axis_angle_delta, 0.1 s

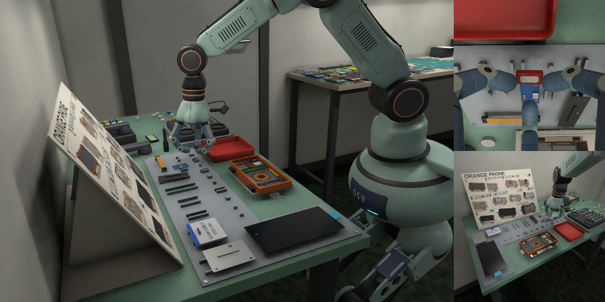R 508 -172 36, 7 2 -100, 50 87 5, 29, tips 0 -23 132, 20 12 132, -19 12 132. Base. Camera 739 673 394, -33 -86 -38, -92 38 -4

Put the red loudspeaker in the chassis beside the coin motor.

position: -1.5 4.1 0.9; rotation: 1.00 0.06 0.01 2.8; gripper: 2.8; thumb: 0.0 0.0 0.0; index: -0.1 -0.1 0.0; middle: 0.0 -0.1 0.0
base: 0.0 0.0 0.0
